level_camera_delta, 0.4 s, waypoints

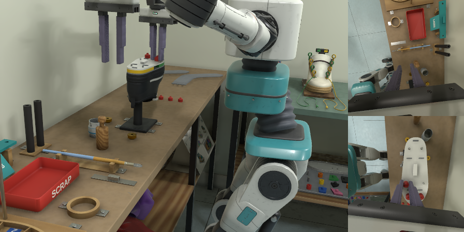R -49 248 1373, 0 100 0, -91 0 42, 19. L -151 189 997, 0 100 0, -96 0 28, 30. Base. Camera 485, 1 32 95, 100 -4 0

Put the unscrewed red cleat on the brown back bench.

R500497503500389500481 L500500500 B500500500
